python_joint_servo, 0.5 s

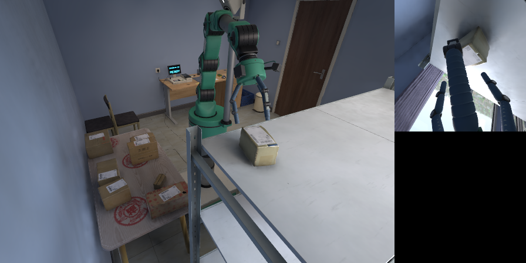R joints -68 20 1 75 4 47 84, 366 862 861, 18 58 -80, -24 -76 -60, 121. Torso joints 278. Camera 843 1281 1190, -42 -73 -53, -87 50 0
arm.servo_j([-1.183, 0.348, 0.019, 1.309, 0.068, 0.818, 1.458])
arm.gripper.move(0.121)
torso.move(0.278)

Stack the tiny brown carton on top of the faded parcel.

arm.servo_j([-1.188, 0.384, 0.021, 1.270, 0.065, 0.826, 1.462])
